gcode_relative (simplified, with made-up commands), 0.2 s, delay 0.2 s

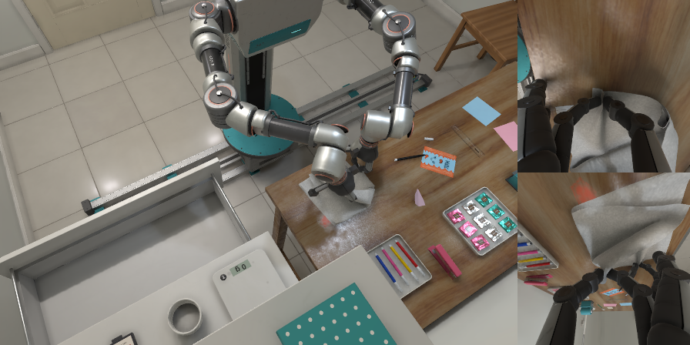R 761 -126 866, 9 44 -89, -99 11 -5, 0, tips 0 -7 146, 23 78 145, 0 10 147, -23 84 143. L 674 7 768, 6 0 -100, 100 0 6, 0, tips 0 7 145, 23 -87 141, 0 -10 146, -23 -89 140. Base. Camera 1056 -612 1857, -43 24 -87, 48 88 1

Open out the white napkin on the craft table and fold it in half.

T2 G91 G1 X3.8 Y5.3 Z29.0
T2 M100 (index) 0.0 4.0 1.9
